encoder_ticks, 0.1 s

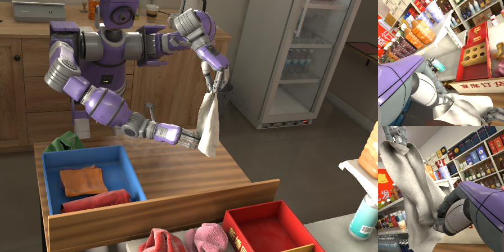R joints 129 13 -121 81 130 33 31, 654 164 198, 18 93 -31, 88 -1 48, 8, tips 15 36 124, 21 58 125, 4 58 125, -13 58 122. L joints 152 23 -90 64 63 -100 63, 661 193 392, 10 16 -98, -83 -53 -17, 0, tips 13 -36 125, 18 -50 125, 4 -48 125, -12 -47 122. Torso joints 339. Base. Camera 1634 -404 927, -75 41 -52, 39 91 16
3518,2197,673,2964,3529,2423,2402,8,15,36,124,21,58,125,4,58,125,-13,58,122,3777,2306,1027,2776,2761,911,2763,0,13,-36,125,18,-50,125,4,-48,125,-12,-47,122,339,0,0,2048

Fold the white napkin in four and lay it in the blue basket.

3518,2197,673,2964,3529,2423,2401,0,15,40,124,21,53,125,4,53,125,-13,53,122,3777,2306,1027,2776,2761,911,2763,0,17,-58,117,19,-37,121,5,-43,123,-12,-47,122,339,0,0,2048
